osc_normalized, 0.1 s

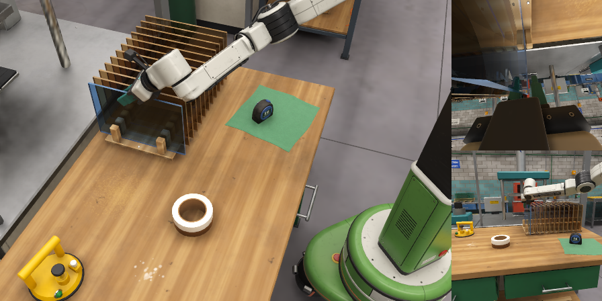R 475 776 200, 51 52 -68, -74 67 -5, 21. Camera -563 939 1105, 60 -28 -75, -42 -91 0

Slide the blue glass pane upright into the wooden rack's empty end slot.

[-0.030, -0.029, 0.048, -0.006, 0.003, 0.000, 0.55]
